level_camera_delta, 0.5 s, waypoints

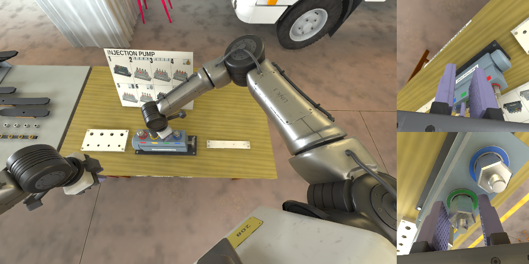R -152 609 240, 0 100 0, 64 0 -77, 38. L -318 471 43, 0 100 0, -56 0 83, 20. Base. Camera 790, 0 93 38, 100 0 0

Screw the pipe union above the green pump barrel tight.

R499499500500376500501 L500500500 B500500500
